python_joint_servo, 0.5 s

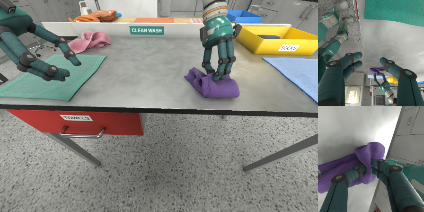R joints 93 39 -113 58 127 -91 -164, 448 -242 846, -56 -9 -83, -81 -15 56, 5, tips 0 -18 146, 12 5 147, -12 4 148. L joints 78 65 -80 89 125 -60 -165, 469 162 903, -12 -57 -82, 98 -21 0, 41, tips 0 29 146, 12 -28 147, -12 -28 147. Torso joints 483. Base. Head -10 48. Camera 186 -14 1036, 66 -12 -74, -17 -98 0
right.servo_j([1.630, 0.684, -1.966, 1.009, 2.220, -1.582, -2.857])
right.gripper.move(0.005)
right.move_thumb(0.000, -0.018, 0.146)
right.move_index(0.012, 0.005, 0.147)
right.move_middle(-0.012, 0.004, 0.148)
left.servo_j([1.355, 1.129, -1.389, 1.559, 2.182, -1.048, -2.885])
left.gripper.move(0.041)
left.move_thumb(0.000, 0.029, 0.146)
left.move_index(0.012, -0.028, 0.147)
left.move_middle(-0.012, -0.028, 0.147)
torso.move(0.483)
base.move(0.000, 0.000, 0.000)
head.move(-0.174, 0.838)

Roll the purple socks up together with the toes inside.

right.servo_j([1.625, 0.687, -1.964, 1.016, 2.223, -1.594, -2.855])
right.gripper.move(0.000)
right.move_thumb(0.000, -0.005, 0.141)
right.move_index(0.012, -0.004, 0.143)
right.move_middle(-0.012, -0.008, 0.142)
left.move_middle(-0.012, -0.029, 0.146)
